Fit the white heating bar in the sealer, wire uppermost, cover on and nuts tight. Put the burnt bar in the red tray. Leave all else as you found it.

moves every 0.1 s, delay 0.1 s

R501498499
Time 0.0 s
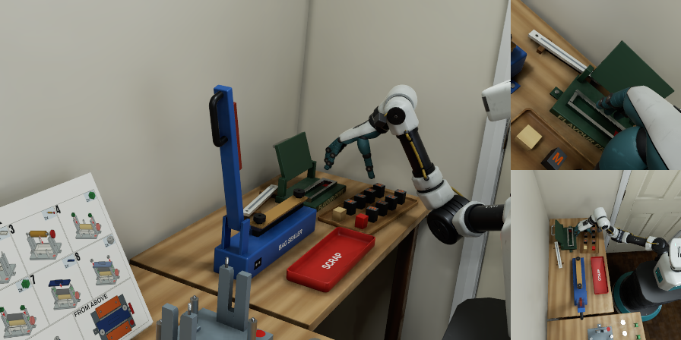C520 R572658687500600500410500543096t515488623i521606624m504606625r487607622l472604602e634674654

hold
Ri501500500r500489501l500498501
Ri502500500m501500500r500458494l502476507
Ri502500500m502500500r502437467l506446496
Rm502500500r503450448l507439468
R500498498l505462455
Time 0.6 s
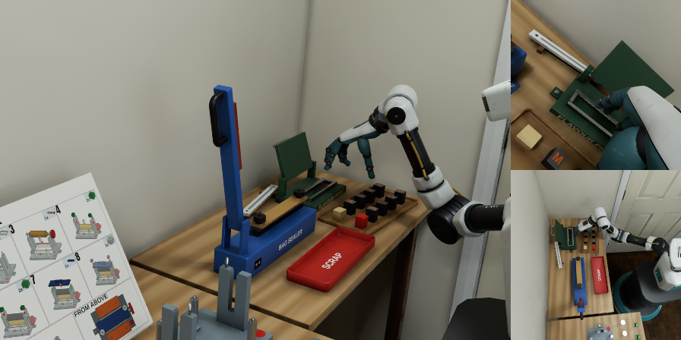C520 R572658687500600500410500543096t515488623i523605624m506606625r489543590l477549597e634674654

Rl501489465
Rl500501487
Rr500501495l501500495
R501496499l501501496
R501492499r500500498l501500498e501495499
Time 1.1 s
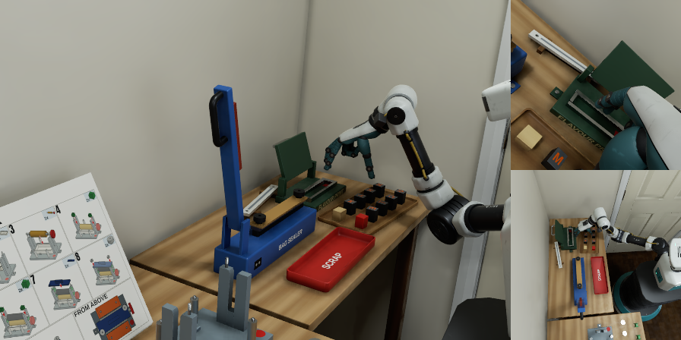C520 R572657687500600500410500543096t515488623i523606624m506606625r490540567l479538561e634673654

R501487499r500500499l500501499e501489498
R501482498501500501500e501484496
R501479497e501481494
R501476498e500476493
R501472499e499472493
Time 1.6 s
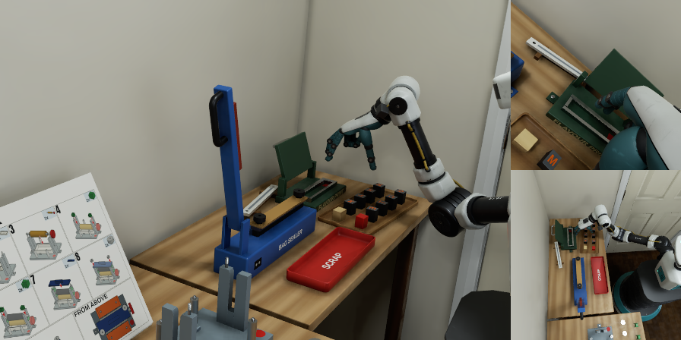C520 R572649687499600501410499543096t515488623i523606624m506606625r490540566l479539560e633665652

R501469499e497470493
R500471498e497471493
R500472498e498472493
R500475498e501474494
R500475499e501473494
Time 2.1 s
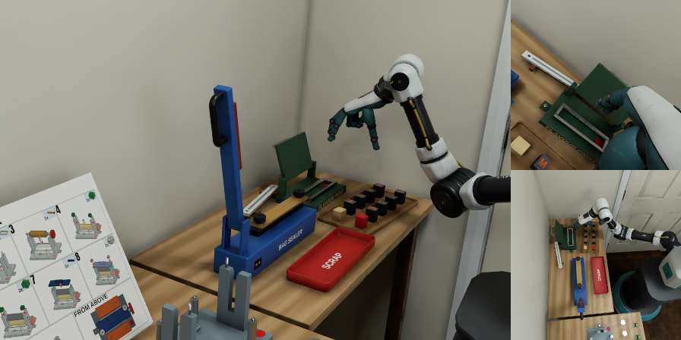C520 R572635686499600501410499543096t515488623i523606624m506606625r490540566l479539560e632651649

R500475499e502474494
R500475499e501473495
R500474498e501473495
R501475498e502474496
R501475498e502474496
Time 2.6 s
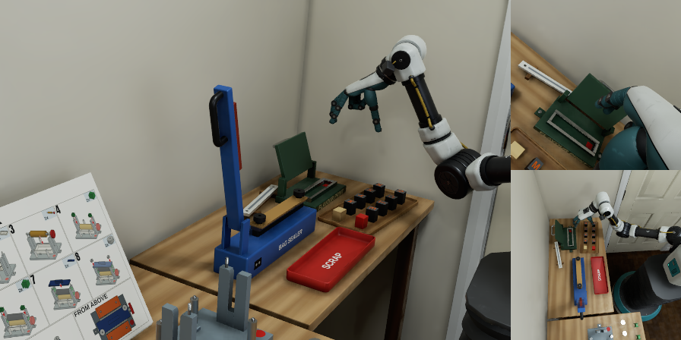C520 R572624687499600501410499543096t515488623i523606624m506606625r490540566l479539560e631638646

R500477499e502475496
R500475499e501474496
R500476499e501474497
R500476498e502475497
R500476498e502475497
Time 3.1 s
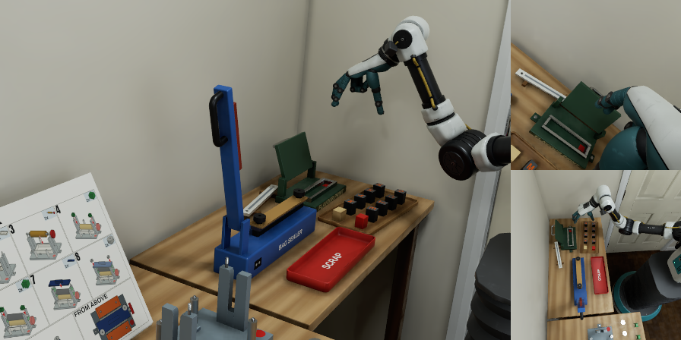C520 R572613687499600500410499543096t515488623i523606624m506606625r490540566l479539560e631626643

R501475498500500500500e502474498
R501476499e502475498
R500477499e501475498
R500477498e501475498
R500476498e502475498
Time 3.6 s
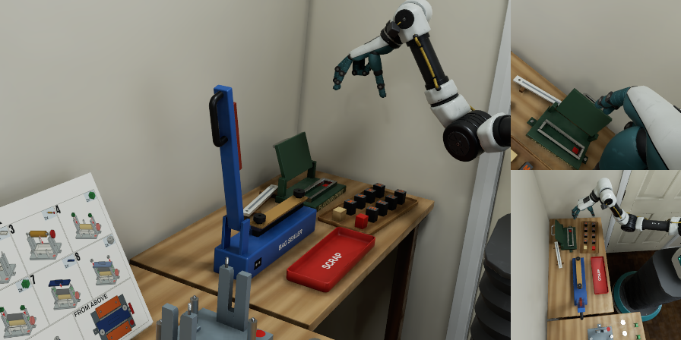C520 R572602687499600500410499543096t515488623i523606624m506606625r490540566l479539560e632614642

R500476498e502475499
R500476499500500500500e502475499
R501476499e502475499
R501477499e502476499
R500477498e502477499
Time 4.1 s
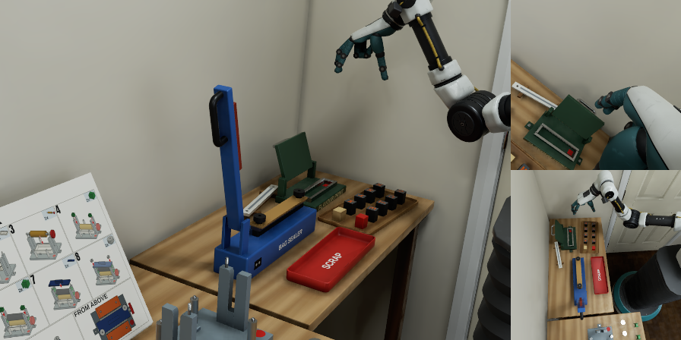C520 R572591687500600500410500543096t515488623i523606624m506606625r490540566l479539560e632602641

R500478498e502477499
R500480498e503478500
R501483498e504482500
R501488498e503487500
R501493499e502493501
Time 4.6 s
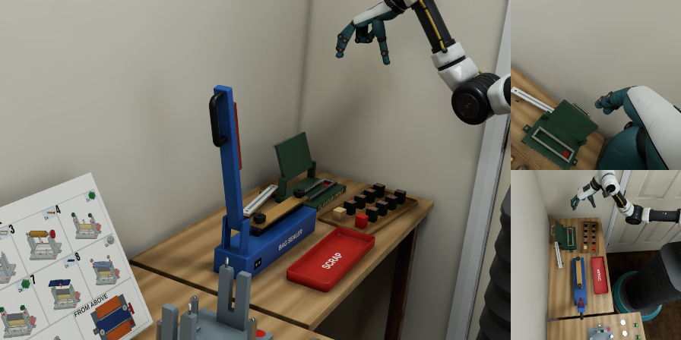C520 R572583687500600500410500543096t515488623i523606624m506606625r490540566l479539560e633593640

hold
hold
hold
hold
hold
R501495498t500505501i500493501m500494500
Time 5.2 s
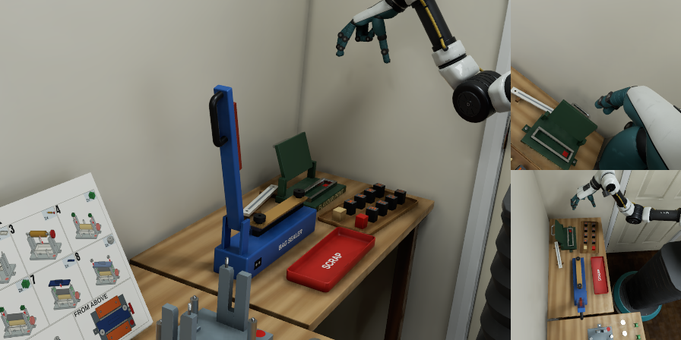C520 R572583687500600500410500543096t515488623i523606624m506606625r490540566l479539560e633593640

Rt500512501i500485501m500488500
Rt500513501i501486501m500488500
R500497498t500513500i501489500m500488500
Rt500512500i500489500m500488500
Rt500511500i500496500m500488500
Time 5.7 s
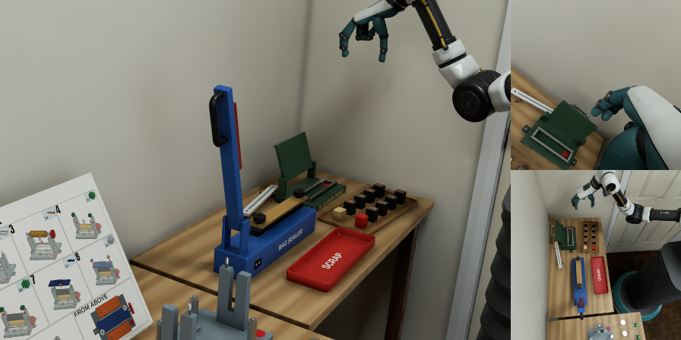C520 R572582687500600500410500543070t515504624i524588626m506591625r490540566l479539560e632592640

R501497498t500514500i499494500m500494500r500500499l500500499
Rt500503500i500497500m500497500r499500500
Rt501514498i499491499m500492498r500500499l500500499
R501496497t500497500i501500500m500499500r500500501l500500501
R502495497i500502500
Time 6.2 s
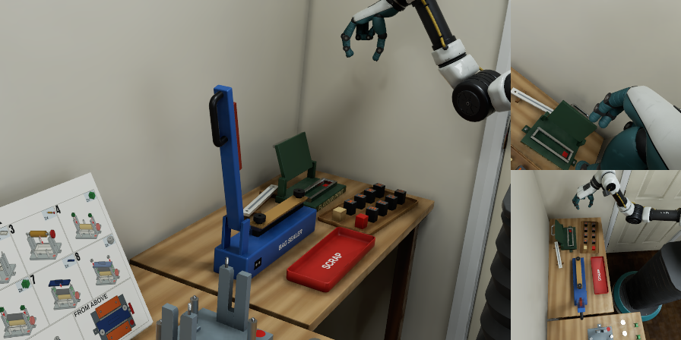C520 R572582687500600500410500543042t516520624i523577625m506578624r490540566l479539559e632592640

hold
Ri500501500
Rr500500499l500500499
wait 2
B500499504
B501498514
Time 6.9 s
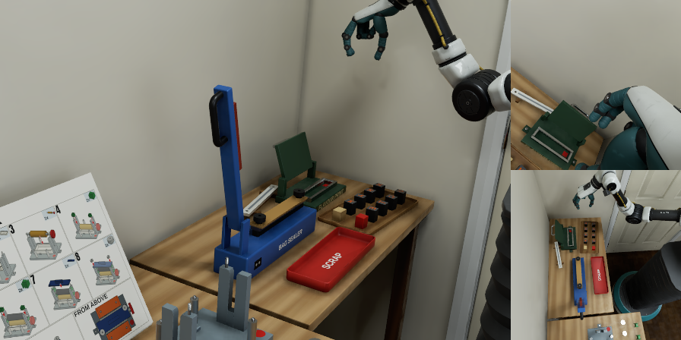C520 R572581686500600500410500543053t515513624i524581625m506581625r490540566l478539559e632592640

B502496529
B503495544
B503493556
B504492566
B505491573
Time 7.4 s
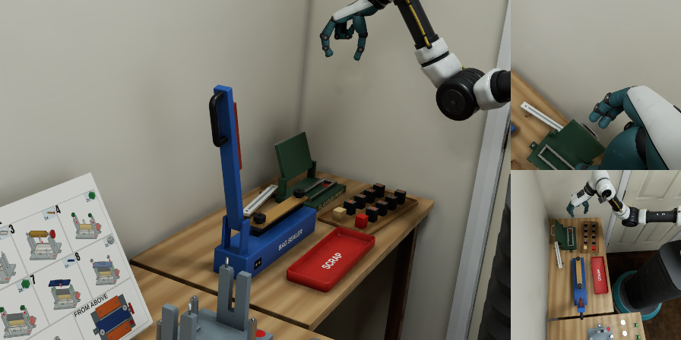C520 R552581676499600500405500530053t515513624i524581625m506581625r490540566l478539559e615592638

B505491577
B505490578
B505491575
R502497498 B505492568
B504493559
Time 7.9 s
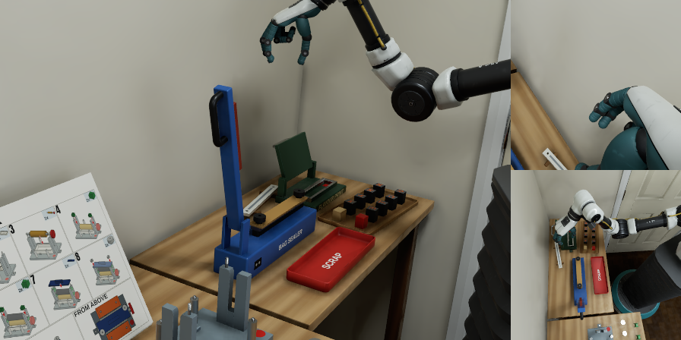C520 R518581648500600500400500504053t515513624i524581625m506581625r490540566l478539559e589592628

B503494548
R502498498500500500500 B502495535
B501497520
R502498499
hold
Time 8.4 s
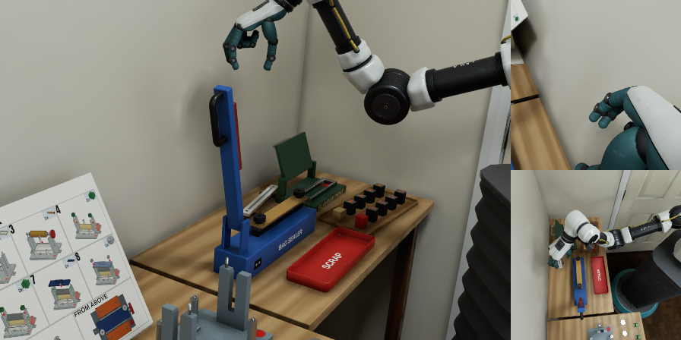C520 R504582631500600500400500490053t515513624i524581625m506581625r490540566l478539559e579592623

hold
hold
hold
R515520505500509500500
R530541510500518500500
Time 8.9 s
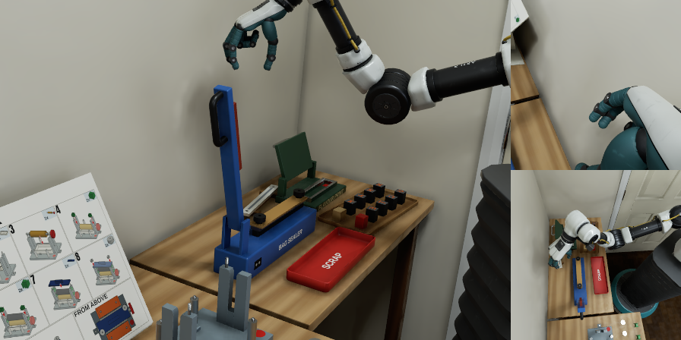C520 R504582631500600500400500491053t515513624i524581625m506581625r490540566l478539559e581594624

R541555514500524500500
R542554515500525500500
R541554514500525500500
R540555513500524499500
R539554513500524499500
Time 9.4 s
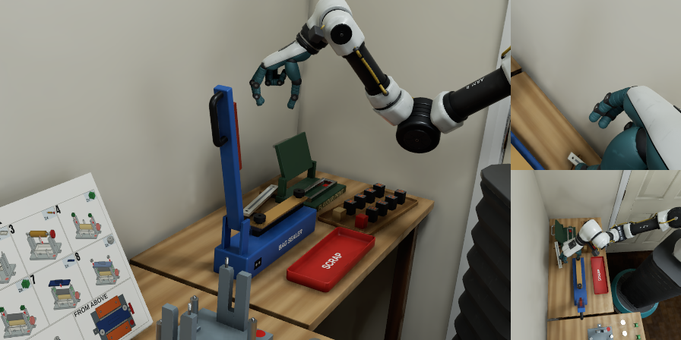C520 R523608638499600500405499530053t515513624i524581625m506581625r490540566l478539559e609614637

R539555513500524499500
R539555513500524500500
R538553513500523500500
R530546510500518500500
R520538506500513499500
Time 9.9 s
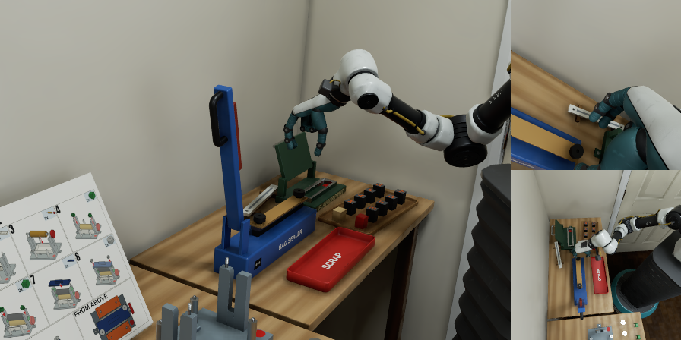C520 R542635644499600500423500564053t515513624i524581625m506581625r490540566l478539559e635621642

R509522502
hold
hold
hold
hold
